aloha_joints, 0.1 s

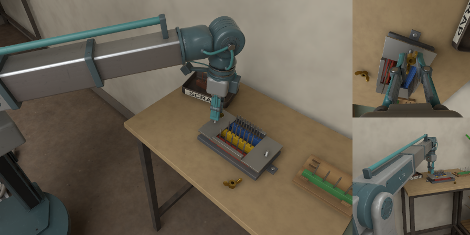R joints -54 96 169 162 0 -97 32, 509 637 80, 0 0 -100, -38 92 0, 17. Torso joints 530. Base. Camera 830 180 609, -52 48 -71, 70 71 -2
[-0.946, 1.681, 0.169, 0.162, 0.002, -1.687, 0.554, 0.17, 0.530, 0.000, 0.000, 0.000]

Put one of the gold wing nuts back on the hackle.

[-0.946, 1.677, 0.168, 0.162, 0.001, -1.683, 0.554, 0.00, 0.530, 0.000, 0.000, 0.000]
